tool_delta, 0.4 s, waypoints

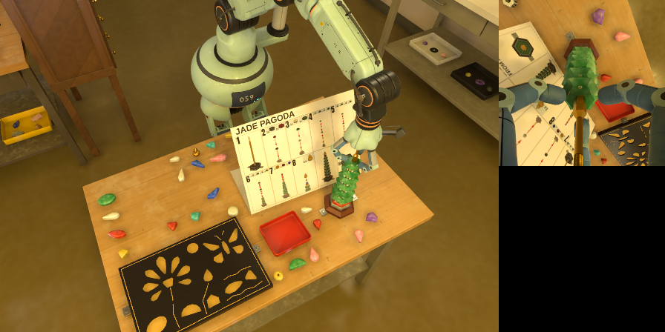R 280 786 617, 2 100 0, -56 1 -83, 39, tips 0 -27 132, 24 14 132, -24 14 132. Base. Camera 1029, -1 79 61, 100 2 0

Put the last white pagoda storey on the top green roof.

R505493414500500494499t500500500i500500500m499500500 B500500500
